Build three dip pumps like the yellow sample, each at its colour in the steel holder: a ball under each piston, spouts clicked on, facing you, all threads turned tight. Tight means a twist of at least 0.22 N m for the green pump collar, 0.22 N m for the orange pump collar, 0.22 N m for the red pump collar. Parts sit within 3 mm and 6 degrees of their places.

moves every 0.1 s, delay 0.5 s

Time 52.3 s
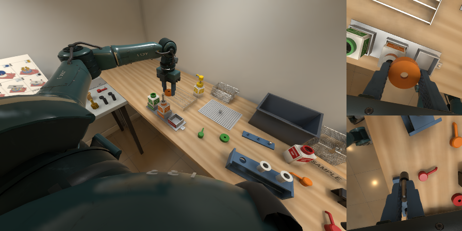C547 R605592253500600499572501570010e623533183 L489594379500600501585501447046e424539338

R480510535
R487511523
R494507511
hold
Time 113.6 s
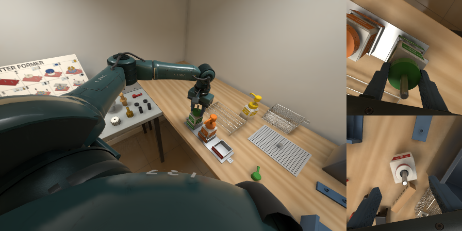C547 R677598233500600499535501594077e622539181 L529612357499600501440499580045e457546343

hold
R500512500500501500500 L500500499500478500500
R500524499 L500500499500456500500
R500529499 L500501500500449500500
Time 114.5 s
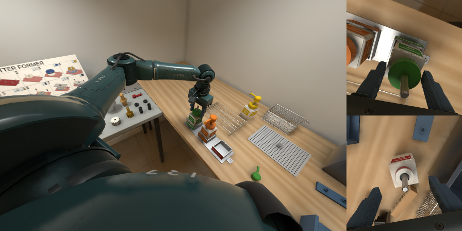C547 R677607232500600499536501593077e623541182 L530612357499600501423499564057e456546343

R500512500 L500500500500448500500
L500500500501448500500
R499500500 L500500500501448500500e499499500
L500500500500448500500
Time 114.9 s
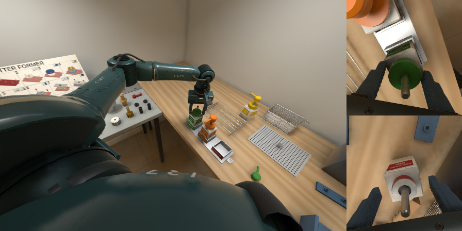C547 R677618232500600499536501593077e623544184 L530612357499600501401499490057e457547343

L500500500500448500500
L500500500500447500500
L500500500500448500500
L500500500500448501500
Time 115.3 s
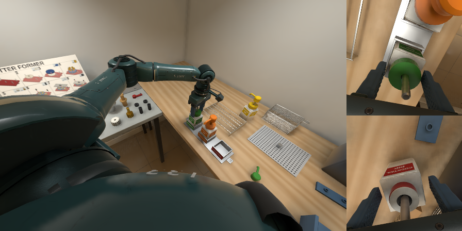C547 R677622232500600499536501593077e623544185 L530613357499600501437500422057e457548343

L500500500500448501500
L500500500500448500500
L500500500501448500500
L500500500501448501500e500498500
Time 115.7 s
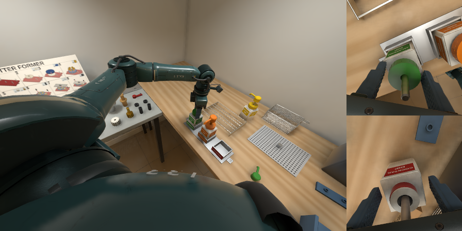C547 R677622232500600499536501593077e623544185 L530613357499600500512500401057e456549343

L500500500500448501500
L500500500500448500500
L500500500500447500500
L499500500500451500500
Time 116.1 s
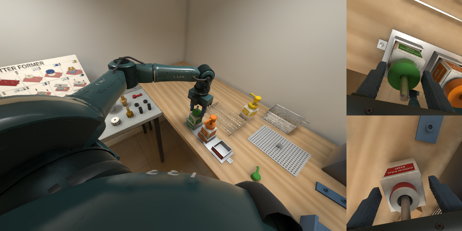C547 R677622232500600499536501593077e623544185 L530613357500600500579501438057e456550343

L500500500500470500500
hold
hold
L500500500500500500483
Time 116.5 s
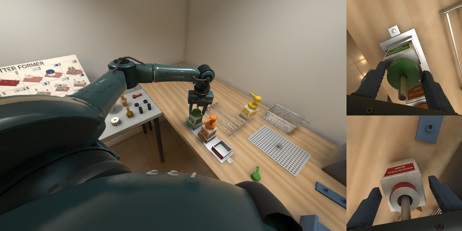C547 R677622232500600499536501593077e623544185 L530613357500600500599500513057e456550343

hold
hold
hold
hold
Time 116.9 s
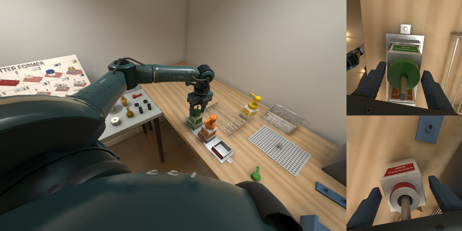C547 R677622232500600499536501593077e623544185 L530613357500600500592500539057e456550343

L500500500500500500493
L500500500500500500504
hold
hold
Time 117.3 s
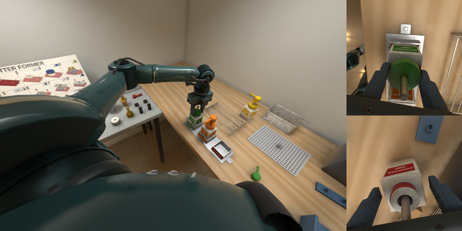C547 R677622232500600499536501593077e623544185 L530613357500600500592500539046e456550343

hold
hold
R500500500500500500477
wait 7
R493485505500498500500 L500500500500521500500
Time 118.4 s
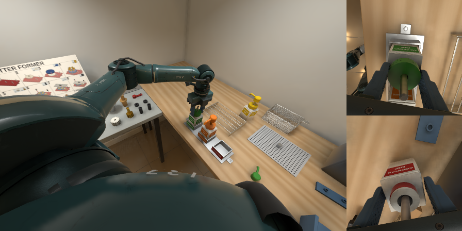C547 R677622232500600499536501593056e623544185 L530613357500600500592500539046e456550343

R485470511500496500500 L500500500500543500500
R475460516500494500500 L500500500500550500500
R467459521500491500500 L500500500500551500500
R460466527500489500500 L500500500500552499500
R455478531499488501500 L500500500500551499500
R451488533499488501500 L500500501500551500500e502494501
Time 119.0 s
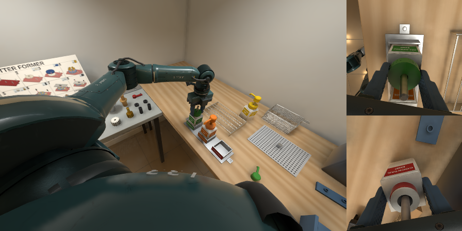C547 R675617234500600499534501594056e623542183 L529613357499600500598500518046e456550343

R450494534500488500500e503497513 L501500501500551500500
R450497534500487500500e504495518 L500500500500551499500
R450497535500486501500e505496524 L500500500500551499500
R450498534500487501500e504495526 L500500501500551499500
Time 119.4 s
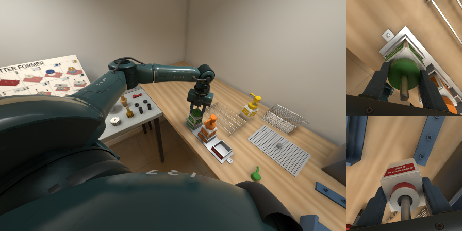C547 R660602244501600499521501598056e622539180 L529613357499600500583501444046e456550343

R450497534500487501500e504497530 L501500500500551500500
R450496534500487501500e502496536 L500500500500551500500
R450497534500487501500 L500500500499551500500
R450497534500487500500 L500500501499551499500
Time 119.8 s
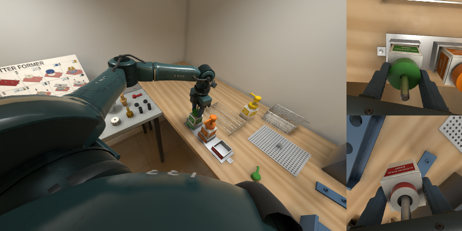C547 R638599260501600499501501600056e624538188 L529613357499600501520501402046e456547343

R450497535501487500500 L500500500499551499500
R450499534501487500500 L500500500500551500500
R451503533500488501500 L500500500500551500500e501495500
R453510533500488501500 L500500500500551500500
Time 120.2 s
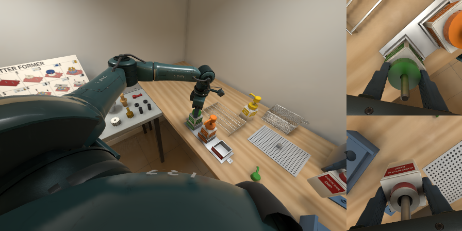C547 R616597275500600499481501598056e625535204 L529612357499600501446500416046e457547343

R456517532500488500500 L500500500500552500500
R466519524500491500500 L500500500499552500500
R477515516501494500500 L500500501499550500500
R489508508501497500500 L500500500500532500500
